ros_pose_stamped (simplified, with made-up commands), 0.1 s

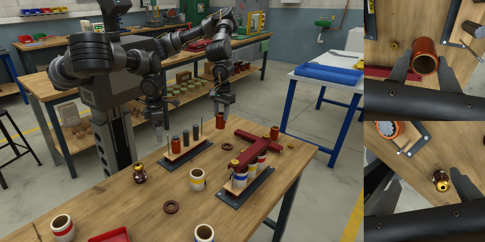R 389 -90 198, 0 1 -100, 83 -55 0, 81. L 520 180 205, 1 0 -100, -99 13 -1, 42. Base. Camera 981 -609 695, -57 65 -49, 76 65 -3
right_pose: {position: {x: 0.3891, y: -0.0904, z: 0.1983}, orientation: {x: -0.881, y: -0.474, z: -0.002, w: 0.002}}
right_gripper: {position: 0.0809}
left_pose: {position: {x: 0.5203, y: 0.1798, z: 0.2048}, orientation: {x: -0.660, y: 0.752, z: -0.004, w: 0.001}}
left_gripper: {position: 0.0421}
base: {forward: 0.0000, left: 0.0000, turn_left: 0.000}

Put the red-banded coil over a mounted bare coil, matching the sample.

right_pose: {position: {x: 0.3859, y: -0.1446, z: 0.1901}, orientation: {x: -0.944, y: -0.330, z: 0.000, w: -0.002}}
left_pose: {position: {x: 0.4666, y: 0.1632, z: 0.2336}, orientation: {x: -0.666, y: 0.746, z: -0.001, w: -0.003}}
left_gripper: {position: 0.0281}
